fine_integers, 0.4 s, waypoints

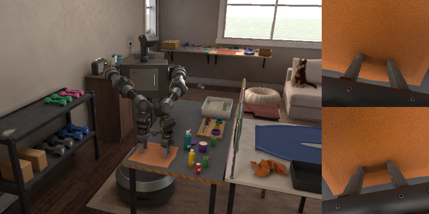R 624 9 16, 0 0 -100, 93 -36 0, 49. L 678 154 16, 1 0 -100, -94 35 -1, 50. Base. Camera 2166 81 906, -93 2 -36, 2 100 1
62353,949,1630,25875,17807,51,4922,67791,15442,1581,-17906,25768,-59,4958,0,0,0

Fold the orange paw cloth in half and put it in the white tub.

62360,946,1428,25880,17809,28,4223,67796,15448,1363,-17924,25800,70,4158,0,0,-3
